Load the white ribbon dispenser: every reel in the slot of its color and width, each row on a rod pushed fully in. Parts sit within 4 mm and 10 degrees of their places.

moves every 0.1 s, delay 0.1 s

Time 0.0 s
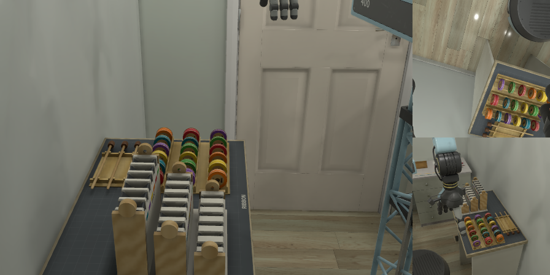C526 R551579635500600499521499402152t500408676i530590678m500590678r470590678e561417566

hold
B495500500
B482500500
B466500500
B455500501
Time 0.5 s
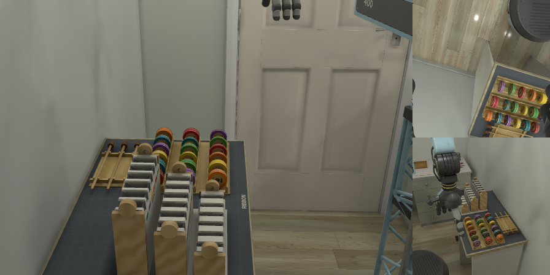C526 R555579636501600499521499402152t500408676i530590678m500590678r470590678e563417567

B451500501
B456500501
B469500500
B486500500
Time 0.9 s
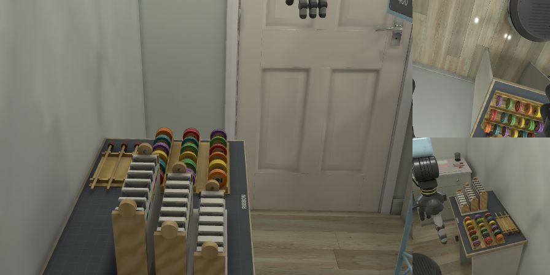C526 R575579640500600499521499402152t500408676i530590678m500590678r470590678e582417571

hold
hold
hold
hold
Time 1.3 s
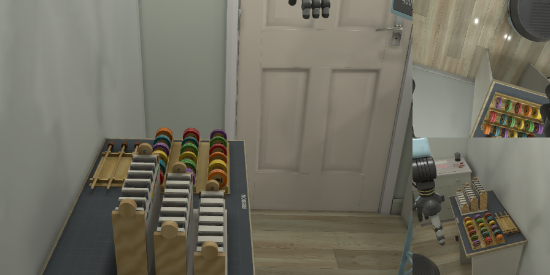C526 R575579640500600499521499402152t500408676i530590678m500590678r470590678e585417572

hold
hold
hold
Ri500506497r500506497
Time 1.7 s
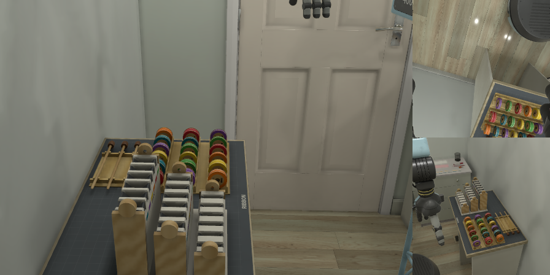C526 R576579641500600499521499402152t500408676i530590678m500590678r470590678e585417572

Ri500517492r500517492
Ri500522488r500522488
Ri500522487r500522487
Ri500517488r500517488
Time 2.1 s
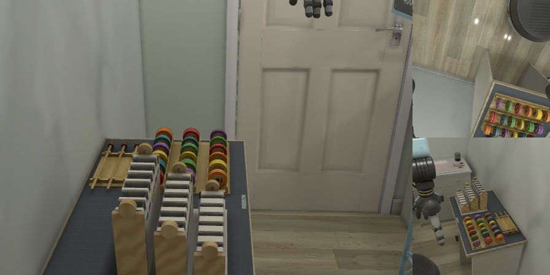C526 R576579641500600499521499402152t500408676i530608669m500590678r470608669e585417572

Ri500513490r500513490
hold
hold
hold
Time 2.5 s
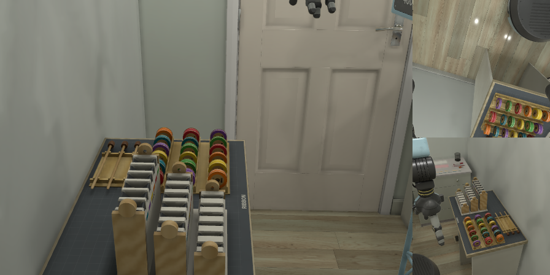C526 R576579641500600499521499402152t500407676i530625657m500590678r470625657e585417572

hold
R500500499500499500500
R499500499500498500500
R499501498500497500500
R499501497499496500500
R498501496499495500500
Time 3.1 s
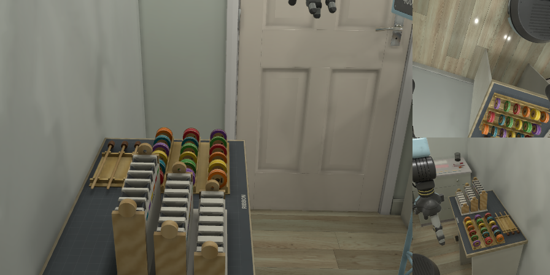C526 R576579640500600499524499403152t500407676i530625657m500590678r470625657e585417572

R498502496499494499500
R497502496499494499500
R496502495499493500500
R496502494499491500500
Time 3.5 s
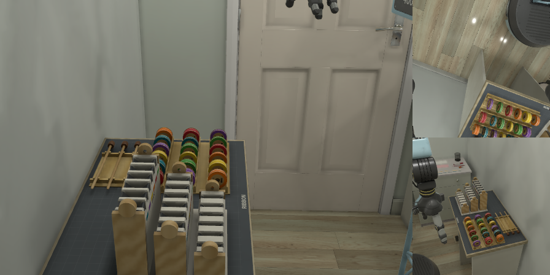C526 R575580639501600498531498405152t500407676i530625657m500590678r470625657e585418572

R496503493498490500500
R496503492498489500500
R495504492498488500500
R495504491498487499500
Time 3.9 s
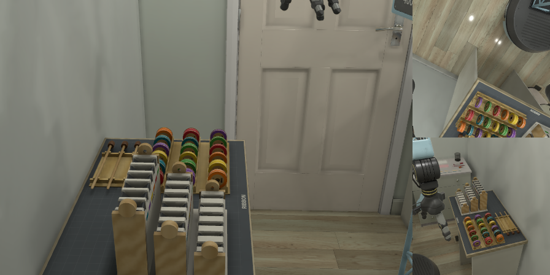C526 R573581636501600496543496410152t500407676i530625657m500590678r470625657e585418573

R494504491498487499500
R494503490498486500500
R494504489497484500500
R494504489497483500500
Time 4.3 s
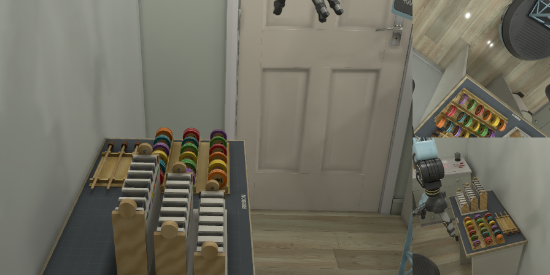C526 R571583632503600494560493420152t500407676i530625657m500590678r470625657e585418573

R493504488497483500500e496502500
R493504487497482500500e496502499
R493504487497481501500e498502501
R494504487496481501500
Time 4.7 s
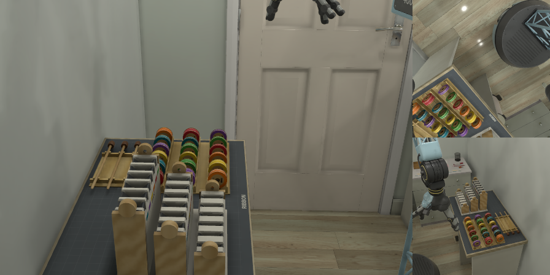C526 R568585627506599490580490441152t500407676i530625657m500590678r470625657e584419573

R493504486496480501500
R493504486496479501500
R492504485496478501500
R493504485496477501500
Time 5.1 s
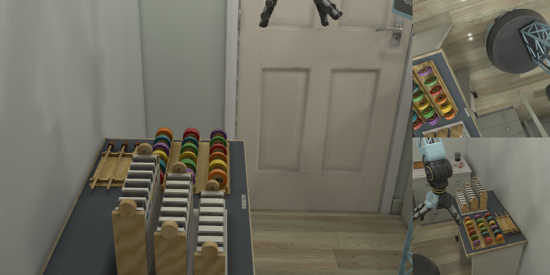C526 R565586621507599486594488468152t500407676i530625657m500590678r470625657e584419574

R493504485496477501500
R493504484495476502500
R493504484495475502500e497502501
R493503484495475502500
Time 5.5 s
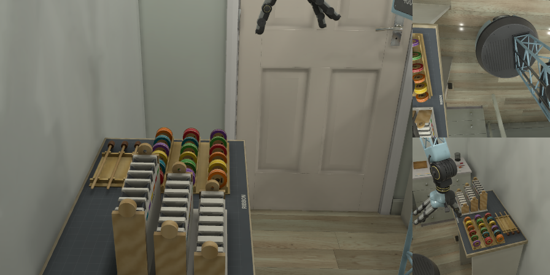C526 R562588615511598484599489497152t500407676i530625657m500590678r470625657e583420575

R492503483495474502500
R492503483494474502500
R493503483494473503500
R493503483494473503500
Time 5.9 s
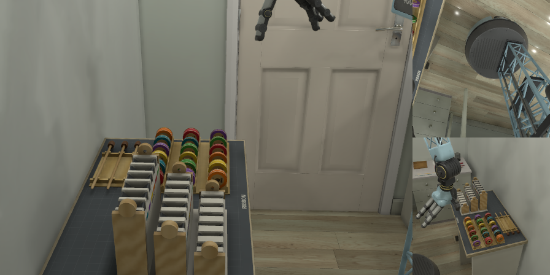C526 R559589608514597481593493536152t500407676i530625657m500590678r470625657e582421575

R493503482494472503500
R493502482493472503500e497503500
R493502483493471503500
R493502483493471504500
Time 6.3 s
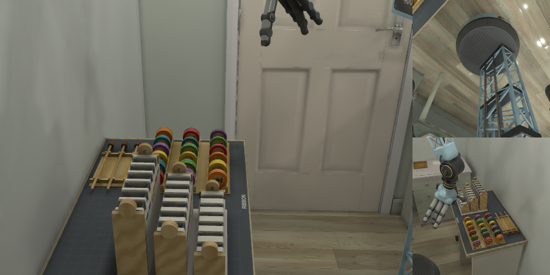C526 R556591600519596479567503574152t500407676i530625657m500590678r470625657e581422576

R493501483493471504500
R494501483493471504500
R493501483492470504500
R493501483492470504500e497502501
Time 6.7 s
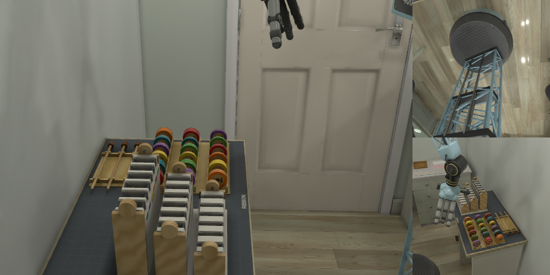C526 R554591594522595478534513593152t500407676i530625657m500590678r470625657e581423577

R493500483492470504500
R493500482492469504500
R493500483492469505500
R493500484492469505500
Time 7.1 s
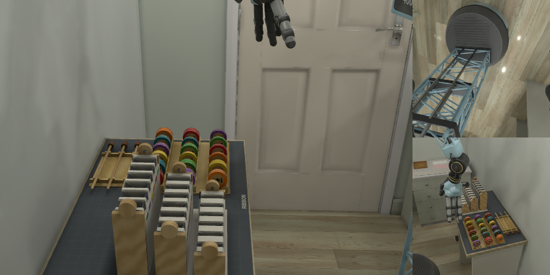C526 R550591585527594478484527595152t500407676i530625657m500590678r470625657e580423577

R494500485492469504500
R494499485492469504500e497502501
R493499485491469505500e498502500
R493499485491469505500
